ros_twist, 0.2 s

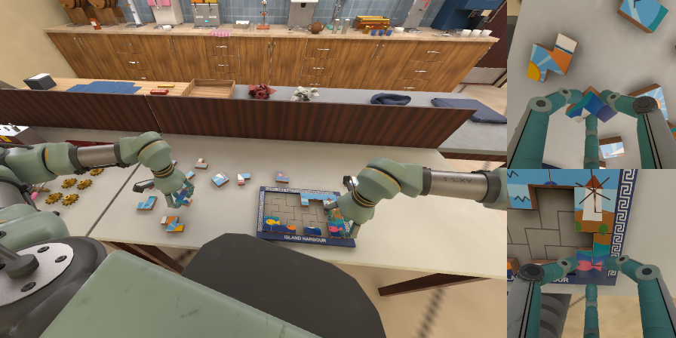R 415 -167 57, 0 0 -100, -23 -97 0, 42, tips 0 -29 146, 25 15 147, -25 14 146. L 327 389 54, 0 0 -100, 24 97 0, 30, tips 0 22 146, 20 -11 146, -20 -12 146. Base. Head 19 48. Camera 98 28 588, 63 21 -75, 32 -95 0

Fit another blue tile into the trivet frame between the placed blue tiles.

right_twist: {linear: {x: 0.156, y: -0.049, z: 0.001}, angular: {x: -0.01, y: -0.01, z: -1.67}}
right_gripper: {position: 0.042}
right_thumb: {thumb_x: 0.000, thumb_y: 0.000, thumb_z: 0.000}
right_index: {index_x: 0.000, index_y: 0.000, index_z: 0.000}
right_middle: {middle_x: 0.000, middle_y: 0.000, middle_z: 0.000}
left_twist: {linear: {x: 0.051, y: -0.303, z: 0.004}, angular: {x: -0.02, y: 0.00, z: -1.72}}
left_gripper: {position: 0.015}
left_thumb: {thumb_x: 0.000, thumb_y: 0.000, thumb_z: 0.000}
left_index: {index_x: 0.000, index_y: 0.000, index_z: 0.000}
left_middle: {middle_x: 0.000, middle_y: 0.000, middle_z: 0.000}
cmd_vel: {linear: {x: 0.000, y: 0.000}, angular: {z: 0.00}}
head: {pan: 0.00, tilt: 0.00}
